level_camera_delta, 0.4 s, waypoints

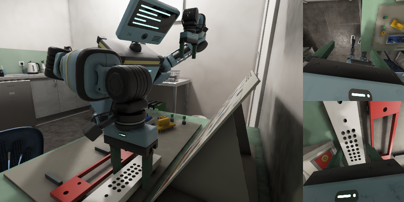R -43 247 320, 0 100 0, -86 0 50, 72. L 204 -40 939, 0 100 0, -71 0 -70, 110. Base. Camera 282, 0 23 97, 100 -2 0

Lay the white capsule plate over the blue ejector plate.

R500501500500500500460 L500500500
